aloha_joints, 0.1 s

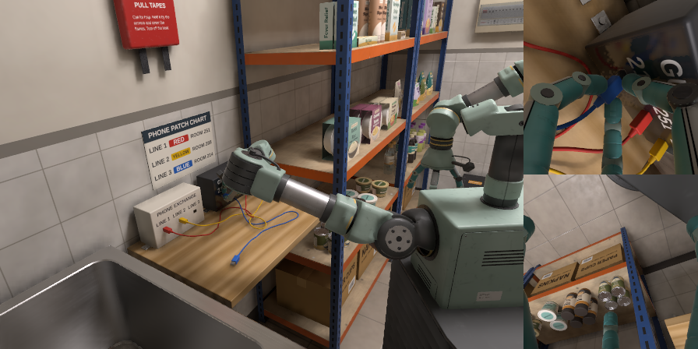R joints 160 3 -130 118 -39 63 134, 313 -9 115, 0 0 -100, 0 100 0, 142, tips 0 -82 147, 71 41 147, -71 41 147. L joints -21 115 12 98 -132 79 59, 486 644 62, 36 55 -75, 44 62 66, 16, tips 0 21 147, 14 -4 144, -12 -4 143. Torso joints 171. Base. Camera -623 483 600, 92 3 -39, 1 -100 -6
[-0.371, 2.005, 0.213, 1.706, -2.310, 1.371, 1.036, 0.11, 0.000, 0.021, 0.147, 0.014, -0.004, 0.144, -0.012, -0.004, 0.143, 2.794, 0.058, -2.273, 2.052, -0.674, 1.095, 2.336, 1.00, 0.000, -0.082, 0.147, 0.071, 0.041, 0.147, -0.071, 0.041, 0.147, 0.171, 0.000, 0.000, 0.000]

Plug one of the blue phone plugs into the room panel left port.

[-0.397, 2.019, 0.220, 1.683, -2.300, 1.363, 1.024, 0.01, 0.000, 0.021, 0.147, 0.001, -0.002, 0.138, 0.001, -0.002, 0.137, 2.792, 0.057, -2.273, 2.050, -0.674, 1.096, 2.335, 1.00, 0.000, -0.082, 0.147, 0.071, 0.041, 0.147, -0.071, 0.041, 0.147, 0.171, 0.000, 0.000, 0.000]
